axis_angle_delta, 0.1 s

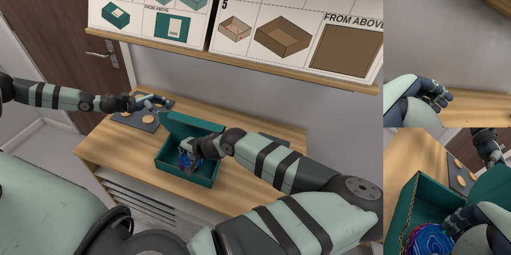R 418 -114 68, 1 3 -100, 53 85 3, 36, tips 13 15 104, 18 64 105, 3 63 105, -10 65 102. L 548 36 137, 3 -94 -35, -100 -3 1, 43, tips 12 -12 104, 17 -67 105, 3 -67 105, -11 -67 102. Base. Camera 80 -249 645, 62 23 -75, 37 -93 2

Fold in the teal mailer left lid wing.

right position: 0.4 0.1 -2.3; rotation: -0.94 0.33 -0.02 1.6; gripper: 3.6; thumb: 0.0 -0.1 0.0; index: 0.0 0.0 0.0; middle: 0.0 0.0 0.0; ring: 0.0 0.0 0.0
left position: 0.0 0.0 0.0; rotation: 0.95 -0.30 -0.08 0.1; gripper: 4.3; thumb: 0.0 -0.1 0.0; index: 0.0 0.1 0.0; middle: 0.0 0.1 0.0; ring: 0.0 0.0 0.0
base: 0.0 0.0 0.0
